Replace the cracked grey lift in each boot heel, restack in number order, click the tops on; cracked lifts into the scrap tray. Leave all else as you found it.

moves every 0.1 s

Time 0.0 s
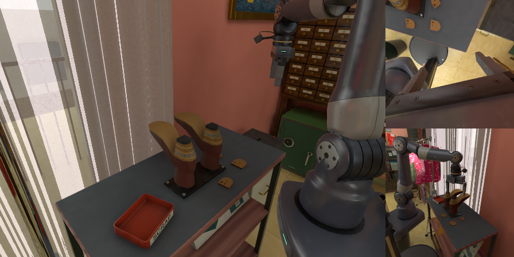C527 R579555457500600501518499598110e590481375

hold
R493500495500502500500
R484501489500506500500
R472502481500511500500
R462502475500515500500
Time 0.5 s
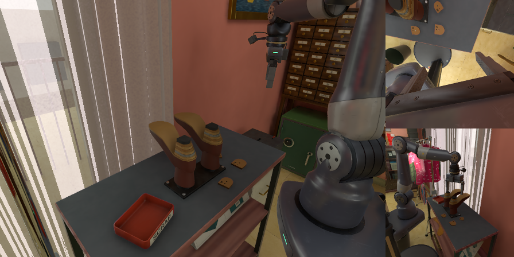C527 R570555451500600501530499596110e589480372

R456503471500517500500
R456503470500517500500
R461502473500515500500
R467502477500513501500
R479501486500509501500
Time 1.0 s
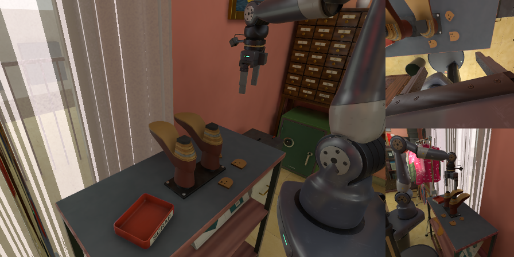C527 R549557438500600501555499584110e588479365

R491500494
hold
hold
R499501500499500500460
R492506500499501500460
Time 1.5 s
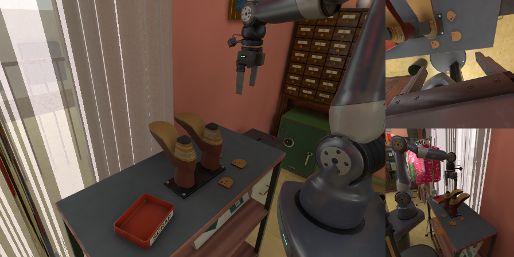C527 R547557437500600500557500582105e587479365

R483512500500503500460
R473520499500505500460
R465526498500506500461
R463531499500507500500
R465532499500506501500
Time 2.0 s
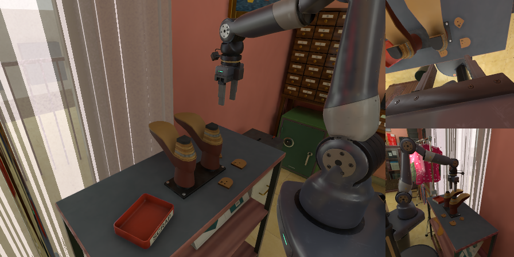C527 R530571437500600500565499576060e579481374

R469533499500505501500
R474533498500505501500
R484527499
R493520499500501500500
R499509500
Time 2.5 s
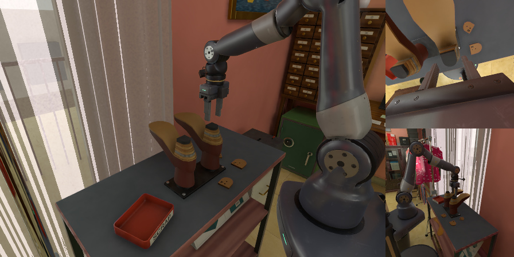C527 R520585437500600500569500572052e570485382

R500502500
hold
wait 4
R501499499
hold
hold
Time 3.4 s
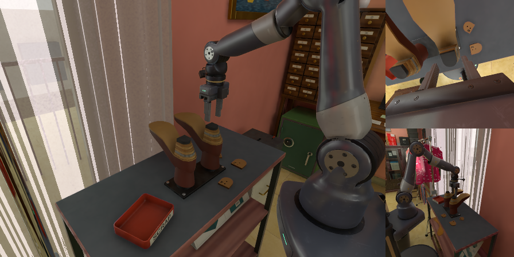C527 R520585437500600500569500572052e570486382

hold
R499506501
R498512501
R499515500
R500515500
R500512500501500501500
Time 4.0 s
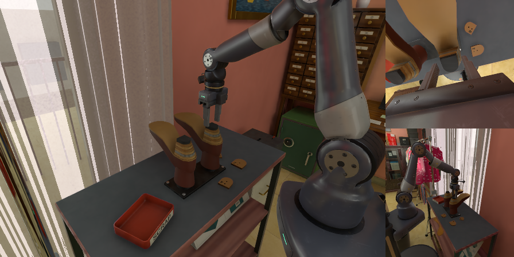C527 R520591437500600500569500572052e567487384

R501508499501500501460
R501504499500500500460
R500502500500500500460
R500501501500500500462
hold
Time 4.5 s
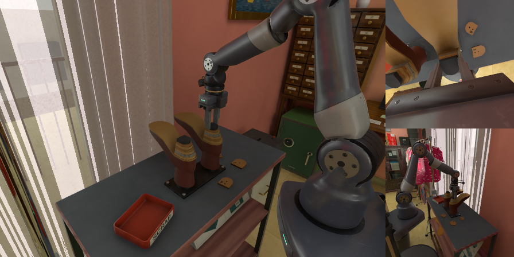C527 R520593437499600501569500572036e567487385

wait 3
R500497501
R500492501
R500487501
R501485500
R501489500
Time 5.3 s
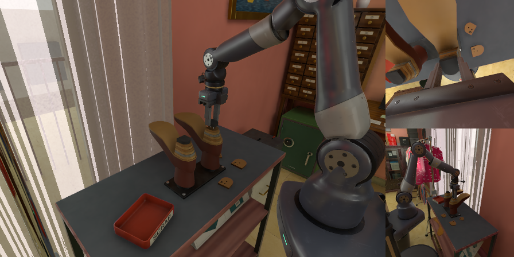C527 R520589437499600501569500572036e568486384

R501489501
R506491506
R513495514
R521506522
R526517528
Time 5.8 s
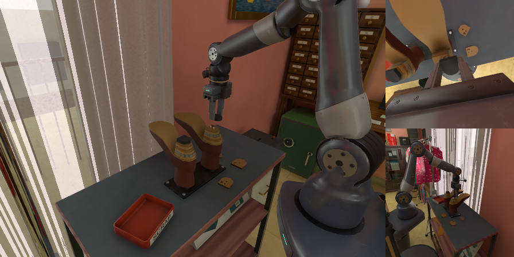C527 R525587443499600501569500572036e570486385

R526526528
R524532526
R522535523
R520537522
R519539521
